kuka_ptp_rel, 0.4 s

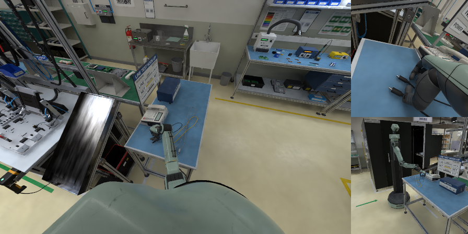R joints -50 17 76 24 -63 -28, 387 514 -2, -14 4 -99, 26 97 0, 9, tips 22 36 129, 24 77 130, 8 52 89, -13 49 80. Torso joints 780. Base. Head 39 49. Camera 91 49 877, 51 41 -76, 62 -78 0

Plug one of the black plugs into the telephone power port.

PTP_REL {A1 -1.40, A2 -0.86, A3 1.20, A4 -0.80, A5 0.24, A6 1.59}
GRIP(9.8)
